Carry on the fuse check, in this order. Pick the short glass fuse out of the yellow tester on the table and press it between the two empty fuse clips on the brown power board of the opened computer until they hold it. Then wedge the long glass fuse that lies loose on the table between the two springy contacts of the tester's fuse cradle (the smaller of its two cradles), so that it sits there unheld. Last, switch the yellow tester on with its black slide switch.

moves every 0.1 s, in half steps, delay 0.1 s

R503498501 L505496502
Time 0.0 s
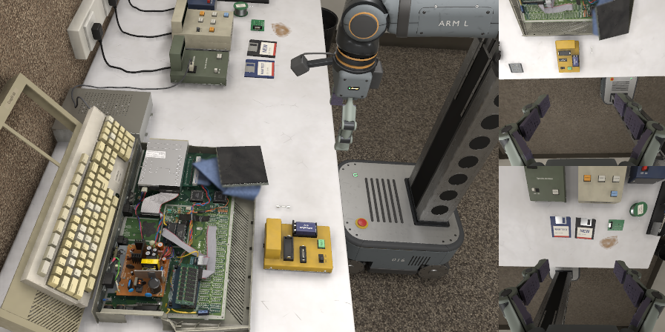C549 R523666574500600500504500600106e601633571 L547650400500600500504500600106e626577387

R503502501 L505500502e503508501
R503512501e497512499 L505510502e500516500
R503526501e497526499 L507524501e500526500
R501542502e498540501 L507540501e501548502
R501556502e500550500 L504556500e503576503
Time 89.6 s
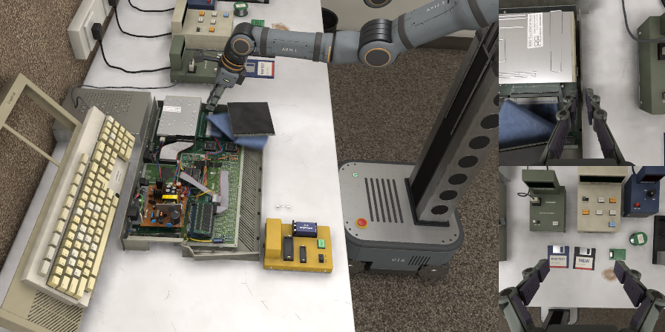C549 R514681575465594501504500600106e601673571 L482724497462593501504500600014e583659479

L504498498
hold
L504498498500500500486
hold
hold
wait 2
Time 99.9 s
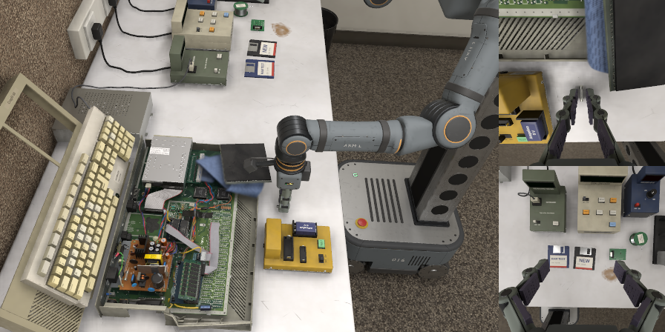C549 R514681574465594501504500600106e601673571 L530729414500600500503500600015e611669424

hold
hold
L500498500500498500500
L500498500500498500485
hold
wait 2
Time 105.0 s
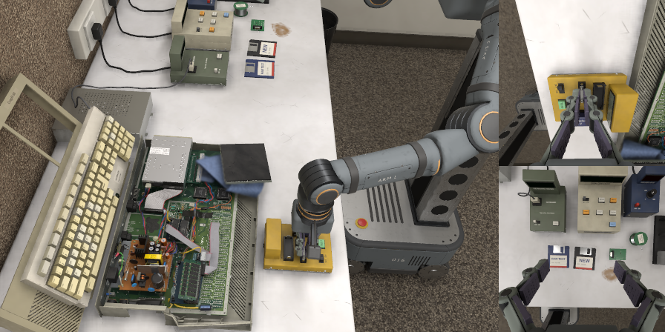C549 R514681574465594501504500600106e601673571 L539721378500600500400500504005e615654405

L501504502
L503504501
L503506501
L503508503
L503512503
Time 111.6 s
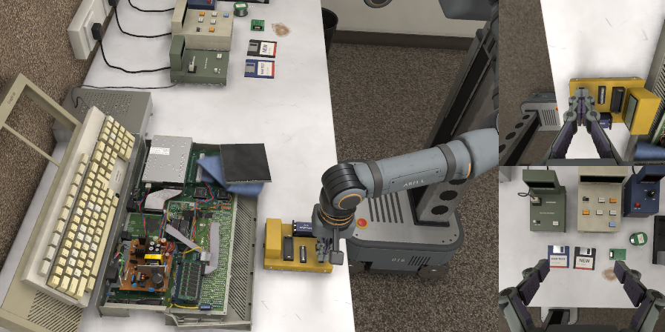C549 R514681574465594501504500600106e601673571 L548720374500600500400500504000e625646397

L501510502
L503510501
L503510503
L502512504
L502512506
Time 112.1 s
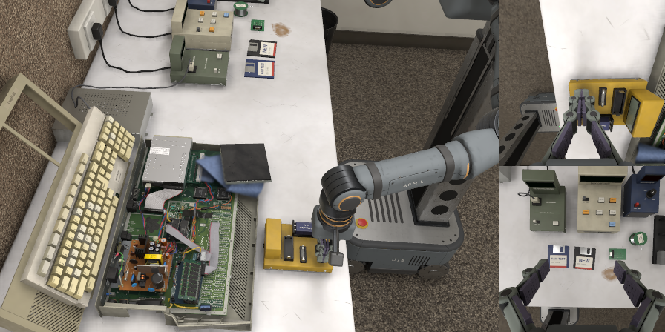C549 R514681574465594501504500600106e601673571 L548721374500600499400500504000e625647398

L503512507
L503510512
L504510514
L502510516
L502510516
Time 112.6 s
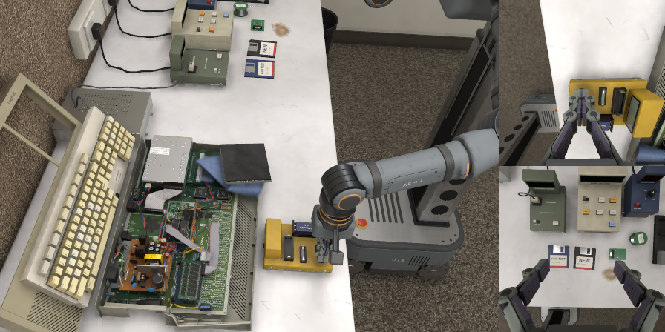C549 R514681574465594501504500600106e601673571 L548721375500600499400500504000e625648398

L504510514
L503510512
L503510512
L502510510
hold
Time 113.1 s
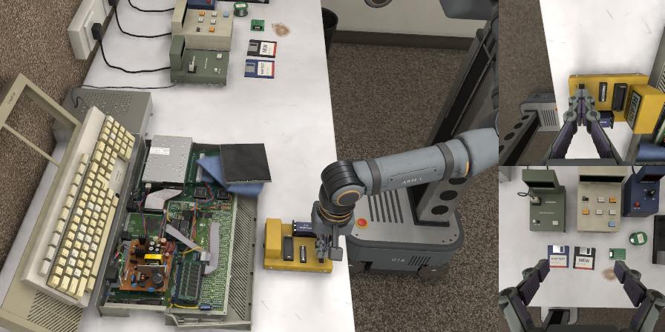C549 R514681575465594501504500600106e601673571 L549721377500600499400500504000e625648398

L503510512
hold
hold
L504512509
hold
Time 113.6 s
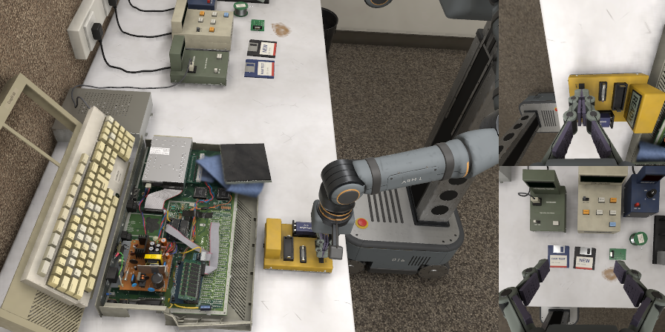C549 R514681574465594501504500600106e601673571 L548721377500600498400500504000e626648398

hold
L502504506
L504496505
L503488503
L503478503
L502464504
L499454509500500500540
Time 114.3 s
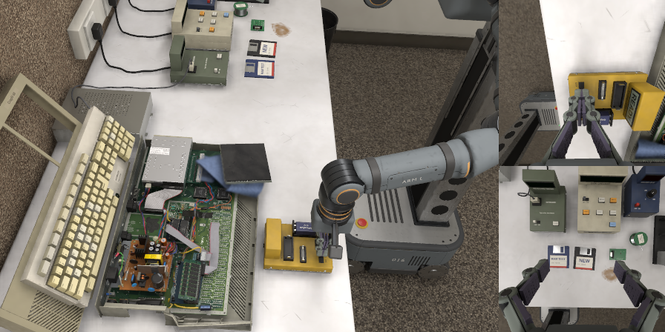C549 R514681574465594501504500600106e601673571 L548720378500600500400500504000e626646397

L495438515500502500540
L490424524500504500540
L479410537500510500540
L471404551500516500540
L464406559500522500540
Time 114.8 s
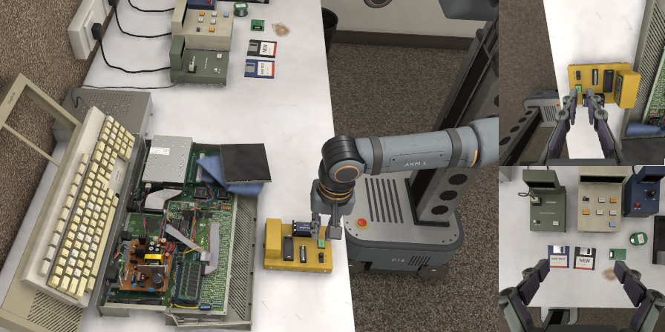C549 R514681574465594501504500600106e601673571 L546707381500600499400500507023e626639393

L464412559500524500540
L471430549502520499540
L479448537502514499540
L490468522502508499534
hold
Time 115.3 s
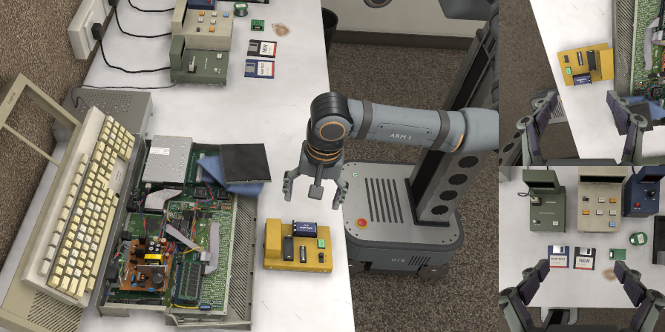C549 R514681574465594501504500600106e601673571 L540693391500600500402500520092e621640394

hold
hold
hold
hold
hold
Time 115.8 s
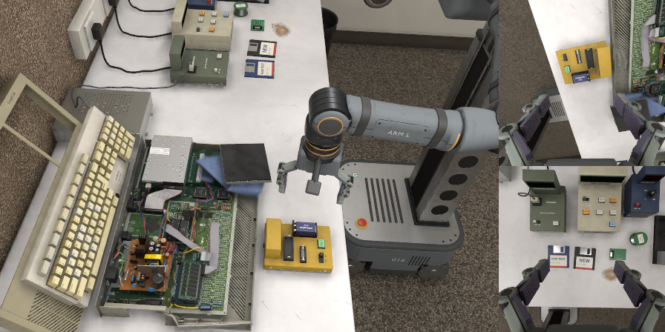C549 R514681574465594501504500600106e601673571 L539691391500600500402500521106e620641395

hold
hold
hold
hold
hold
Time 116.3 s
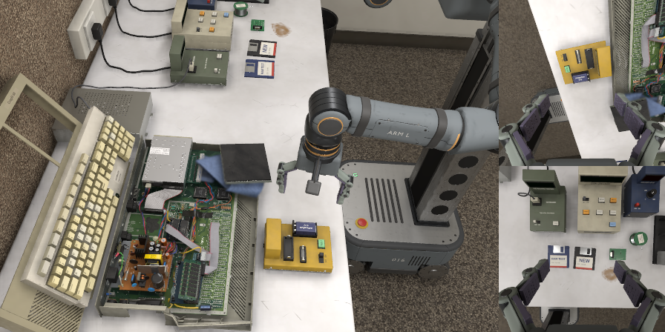C549 R514681574465594501504500600106e601673571 L539691391500600500402500521106e620641395

done
